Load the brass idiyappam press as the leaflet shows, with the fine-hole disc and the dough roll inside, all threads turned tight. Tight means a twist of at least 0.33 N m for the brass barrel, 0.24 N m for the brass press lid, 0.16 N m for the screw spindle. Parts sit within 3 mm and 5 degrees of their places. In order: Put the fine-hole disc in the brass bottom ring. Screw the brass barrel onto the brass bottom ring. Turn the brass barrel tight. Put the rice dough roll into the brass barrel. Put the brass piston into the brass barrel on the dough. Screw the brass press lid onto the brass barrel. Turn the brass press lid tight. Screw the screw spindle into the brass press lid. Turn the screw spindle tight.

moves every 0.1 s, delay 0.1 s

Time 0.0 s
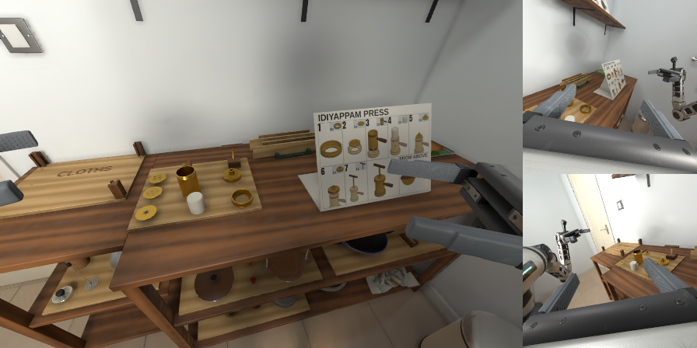C537 R540534293407507536537508593110e590594239 L434526297581507559559503419110e401589240

hold
R500497500 L500497500
R500492500e500492500 L500492500e500492500
R500488500e499487498 L500488500e502488499
R500490500e498489498 L500491500e502490499
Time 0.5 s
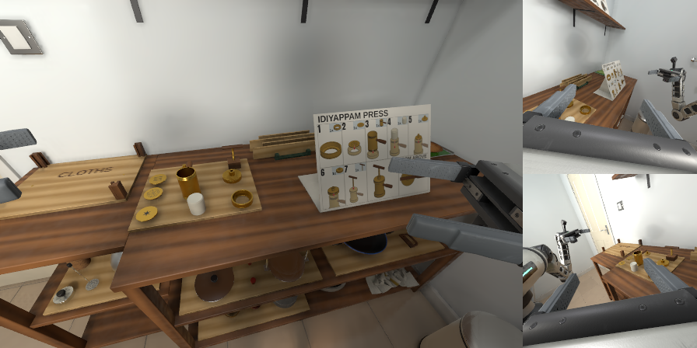C537 R540533293407507536537508593110e590594240 L434524297581506559559503419110e400589241

L500497500
R500500500
hold
L500499500
hold
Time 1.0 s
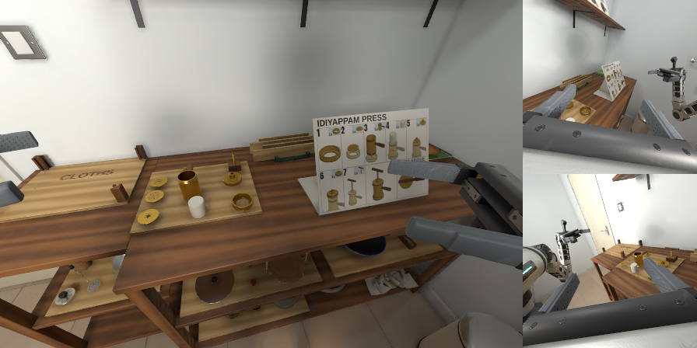C537 R540536294407507537537508592110e588596240 L434528299581507558558503419110e400591242

B502500497
B509500486
B519499469
B527499455
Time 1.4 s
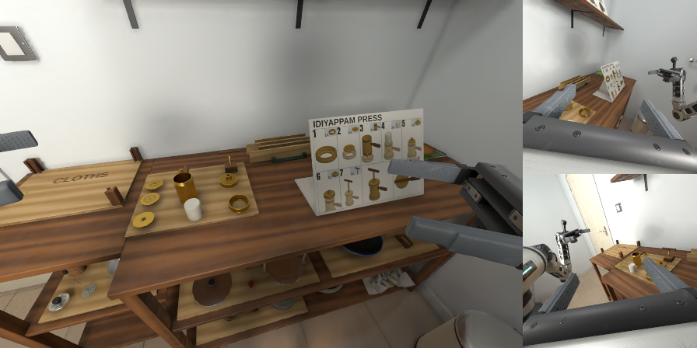C538 R540540294407507537537508592110e588600240 L434531298581506558558503419110e400595240

L502500502 B528499452
B523499462
B512500480
L499500498
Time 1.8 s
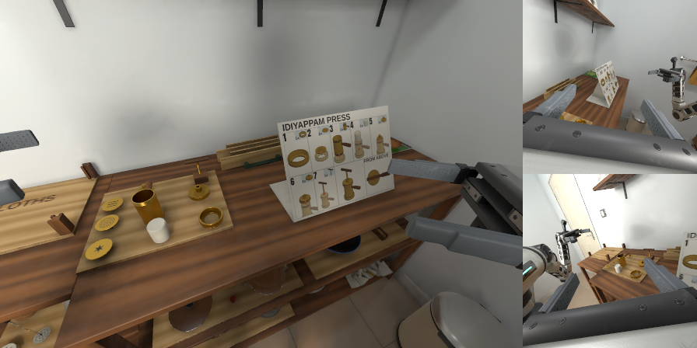C537 R542534293408507537538508592110e591594238 L437526299581507558558503418110e402589240

hold
hold
hold
hold
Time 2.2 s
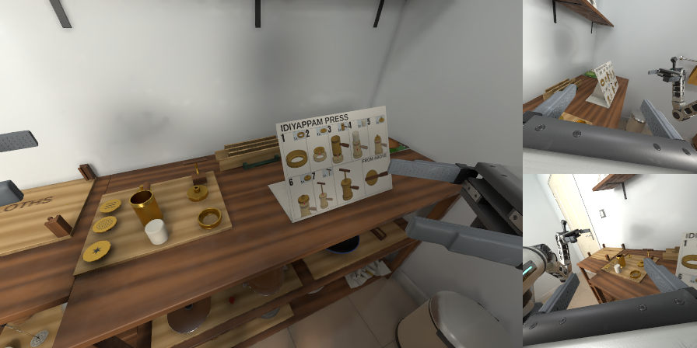C537 R542534293407507537537508593110e591594239 L436526297581507558558503419110e402589241

R493507505500500499478 L494507506496495500468
R486516511499501497500 L489515512492489499500
R478524516499501496500 L486519515490486499500
R473530520499501495500 L486520516489486500500
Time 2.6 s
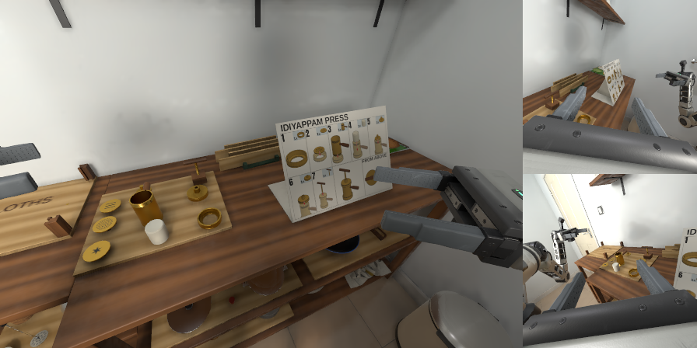C537 R537539296408510537538507592088e589595239 L433530301574511566567496426078e403590238

R471534523499502494500 L485520517488485500500
R470535524499502494500 L484521517488485499500
R470534523499502494500e481507502 L484521516489485499500
R470534523499502494500 L484521515489485499500
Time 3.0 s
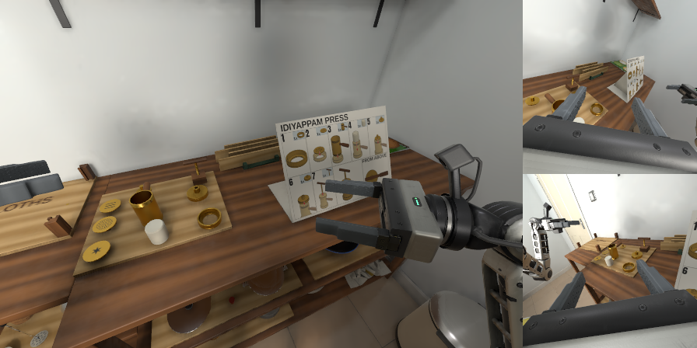C537 R524554307410518539540506591088e583598238 L426540308558523578581484444078e403590232

R470535523498502494500 L484521515489485499500
R470535523498502494500 L484521515488485500500
R470534524499502494500 L485521515488485500500
R470534524499502494500 L484520515489485499500
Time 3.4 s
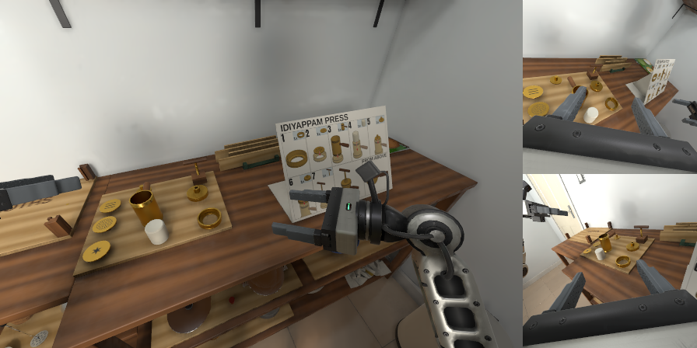C537 R511569317413527540543504590088e575600240 L419549315540538584591475468078e401588228

R470534523499502494500e478502508 L484520514489485499500
R470535523499502494500 L484521514489485500500
R471535522499502495500 L484521513488485500500
R474535521499502495500 L484521513488485499500
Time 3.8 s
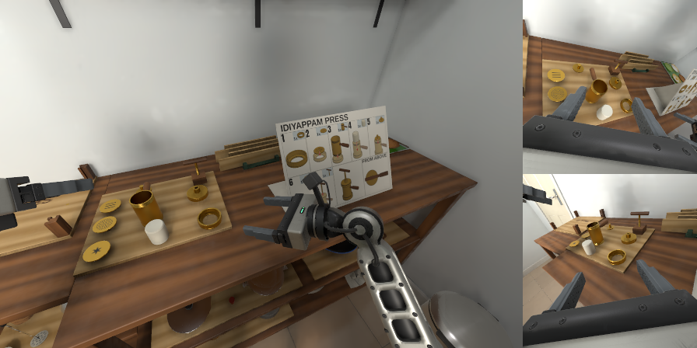C537 R497585327416535542545502589088e566601244 L412559322521552583596471494078e397584228

R477536518499502496500 L484521513489484499500
R481536515499502497500 L485520513489485499500
R487530510 L485520512489485499500
R493522506500500499500e492501499 L485520512488485500500
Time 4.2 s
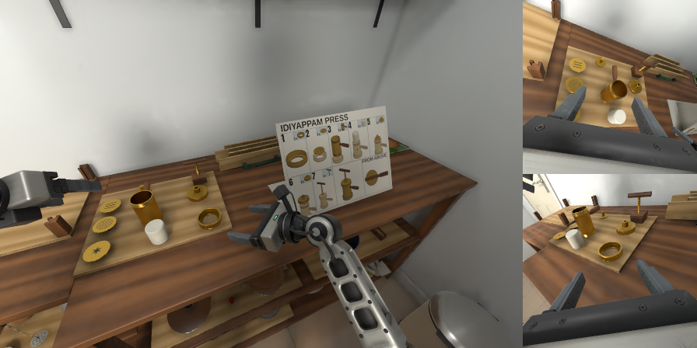C537 R487600334419540543547500588088e559600247 L405568328503566575593471522078e392580233

R498512502 L485520512488485500500
L485520512489485499500
R500500500 L486520511489485499500
L486520511489486499500
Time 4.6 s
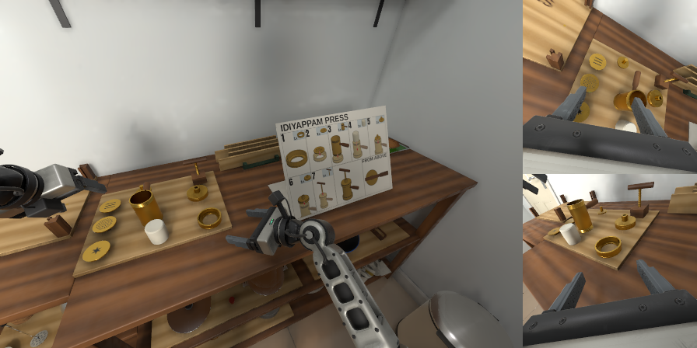C537 R486604335419540543547500588088e557600247 L398577333488579560585476548078e386573241

L486520511489486499500
L486520511489485499500
L486521511488485499500
L486522511489486500500
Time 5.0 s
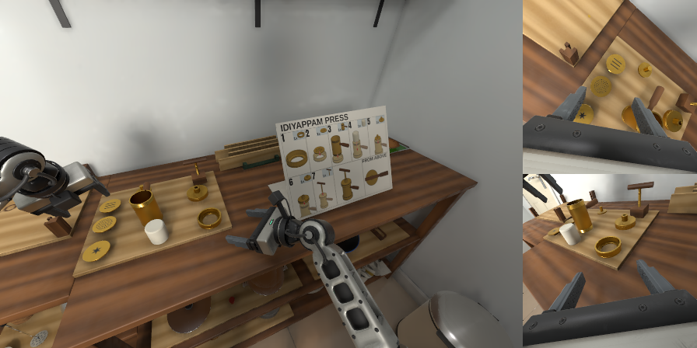C537 R486604335419541543547500588088e557600247 L392587338477588541571486569078e382566251

L487525510489486500500e503492525
L488528509490487499500e506497523
L491527506493491499500e507504516
L496523503496495500500
